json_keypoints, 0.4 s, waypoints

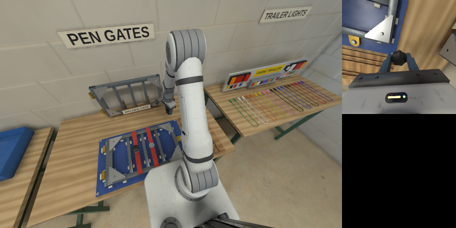R 533 -32 123, 1 0 -100, 94 33 0, 40. Base. Camera -4 126 776, 60 -20 -78, -31 -95 0
{"arm": {"points": [532.4, -31.5, 242.5, 504.4, -41.9, 122.4, 561.6, -22.1, 122.6]}, "base": [0.0, 0.0, 0.000]}

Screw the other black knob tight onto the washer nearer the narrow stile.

{"arm": {"points": [449.7, 48.0, 243.1, 435.7, 27.5, 123.0, 463.5, 69.8, 123.2]}, "base": [-0.1, 0.0, 0.000]}
